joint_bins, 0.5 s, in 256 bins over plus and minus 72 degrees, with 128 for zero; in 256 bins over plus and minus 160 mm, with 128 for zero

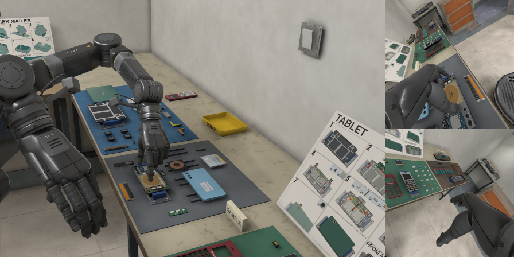R joints 111 66 -71 119 -105 110 -106, 431 -325 254, 0 0 -100, 88 -48 0, 96, tips 15 -12 123, 21 106 124, 4 106 125, -13 107 122, -28 104 102. L joints 111 54 -112 111 111 -43 -10, 440 131 65, -15 -9 -99, -51 86 0, 57, tips 15 2 124, 15 -96 126, 6 -44 74, -10 -40 66, -21 -39 60. Torso joints 232. Base. Camera 675 -837 647, -10 90 -42, 99 11 2

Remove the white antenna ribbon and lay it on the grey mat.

128 128 128 128 128 128 128 255 128 128 128 128 128 128 128 128 128 128 128 128 128 128 128 124 126 133 115 135 122 116 152 128 128 128 128 128 128 128 128 128 128 128 128 128 128 128 128 128 128 128
